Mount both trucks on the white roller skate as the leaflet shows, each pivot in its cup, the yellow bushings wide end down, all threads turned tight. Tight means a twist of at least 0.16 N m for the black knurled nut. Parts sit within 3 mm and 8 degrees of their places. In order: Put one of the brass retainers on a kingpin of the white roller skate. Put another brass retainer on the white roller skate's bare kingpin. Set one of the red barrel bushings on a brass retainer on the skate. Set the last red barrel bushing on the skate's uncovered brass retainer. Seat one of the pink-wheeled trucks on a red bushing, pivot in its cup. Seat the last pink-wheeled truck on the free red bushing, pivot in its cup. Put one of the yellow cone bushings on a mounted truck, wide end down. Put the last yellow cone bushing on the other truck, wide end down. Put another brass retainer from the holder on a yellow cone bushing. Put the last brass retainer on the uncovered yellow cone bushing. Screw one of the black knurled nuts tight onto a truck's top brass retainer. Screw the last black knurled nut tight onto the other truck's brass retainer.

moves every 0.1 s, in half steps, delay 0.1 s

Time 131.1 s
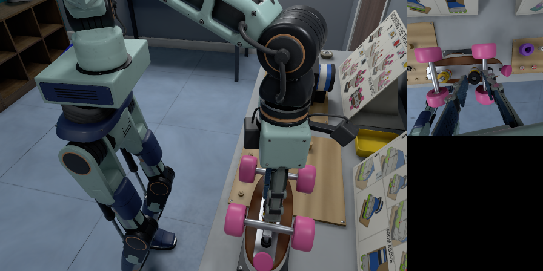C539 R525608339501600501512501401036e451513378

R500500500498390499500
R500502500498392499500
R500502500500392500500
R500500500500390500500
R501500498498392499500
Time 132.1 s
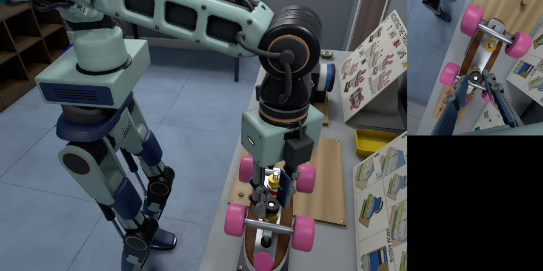C539 R525608339501600501580499560036e444524371

R500500500500390500500
R500500500498392499500
R500500500499390497500
R500502500498392499500
R500500500498388499500
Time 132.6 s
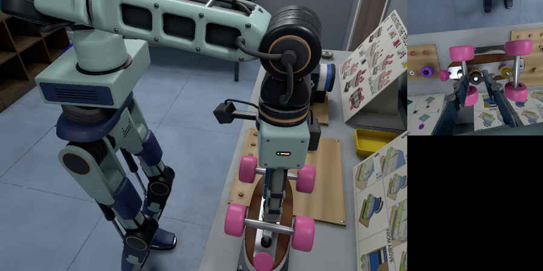C539 R525608339501600501500499600036e443529369

R502500501498392499500
R500500500498390499500
R500502500498388499500e500500500
R500500500498392499500
R500498500498392499500e502496501
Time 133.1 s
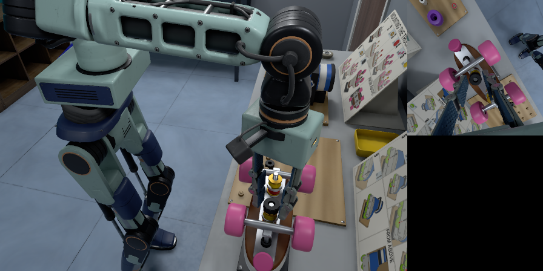C539 R525608339501600501413500549036e442532367

R500500500498390499500e501492503
R500500500499390497500
R500500500499390497500
R501500498498390499500
R500500500498396499500
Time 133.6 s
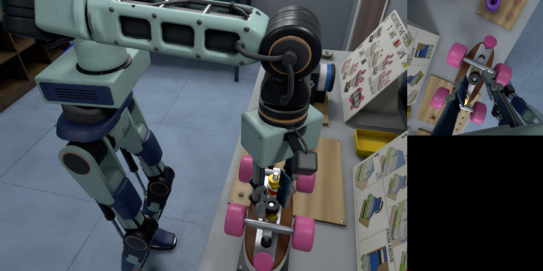C539 R525608339501600501414502449036e442533367

R500502500498420499500
R500500500500446500500e499528493
R500500504500462500500e497572483
R499502502500478500500e497590483
hold
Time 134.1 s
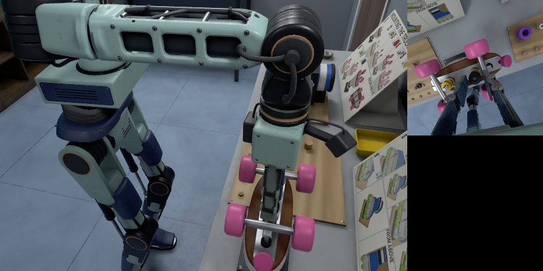C539 R526608339501600501468502405036e441548364

hold
hold
hold
R500500500500502500464
R500500500
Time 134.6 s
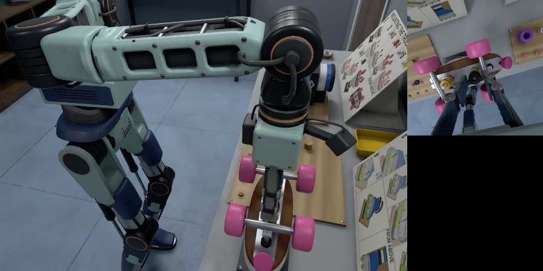C539 R525608339501600501469502405036e441549363

hold
hold
hold
hold
hold
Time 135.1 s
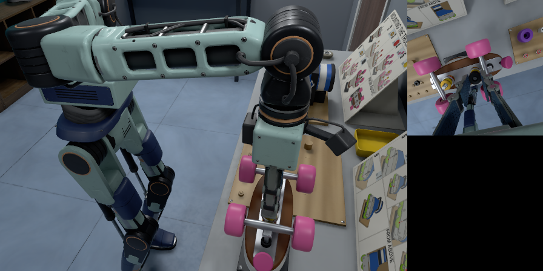C539 R525608339501600501468502405026e441549363

hold
R501500498500536500500e498470504
R501500498500574500500e499432511
R501500498501596503500e505408522
R501500498501604503500e512414526
R499500497501608503500
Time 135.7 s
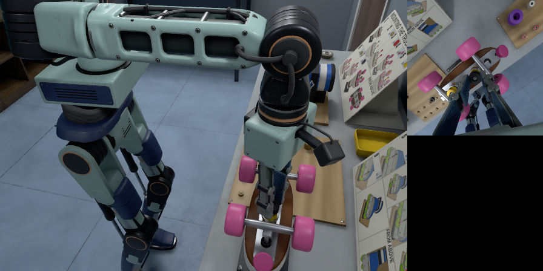C539 R525608339501600501429502430026e441537366

R499500497500610500500
R499500497501610503500
R499500497501608503500
R499500497501610503500
R497500496501612503500
